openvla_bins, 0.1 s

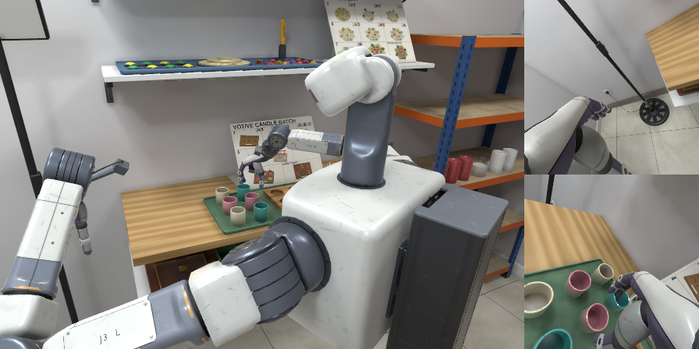R -39 31 1349, -2 92 39, -83 -23 51, 70, tips 15 5 124, 24 89 126, 6 90 125, -10 40 67, -22 39 60. L -407 139 780, -2 92 39, 73 28 -62, 96, tips 15 12 123, 21 -106 124, 4 -106 125, -12 -107 122, -28 -104 102. Base. Camera 675, 2 -92 -39

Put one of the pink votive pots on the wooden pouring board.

128 134 132 128 127 128 186 128 128 128 128 128 128 128 128 128 128 128 128 128 128 128 128 128 128 128 128 128 255 128 128 128 128 128 128 128 128 128 128 128 128 128 128 128 128 128 128
